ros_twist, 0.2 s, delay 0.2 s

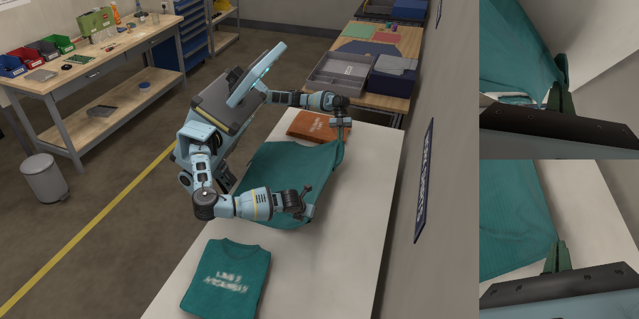R 575 -269 948, 25 53 -81, 97 -11 23, 2. L 575 282 957, 24 -62 -74, 97 12 22, 2. Base. Camera 753 -1192 2013, -36 68 -64, 90 44 -3

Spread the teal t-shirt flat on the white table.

right_twist: {linear: {x: 0.110, y: 0.002, z: -0.093}, angular: {x: -0.13, y: -0.22, z: 0.02}}
right_gripper: {position: 0.000}
left_twist: {linear: {x: 0.106, y: 0.000, z: -0.090}, angular: {x: 0.12, y: -0.23, z: -0.03}}
left_gripper: {position: 0.000}
cmd_vel: {linear: {x: 0.000, y: 0.000}, angular: {z: 0.00}}
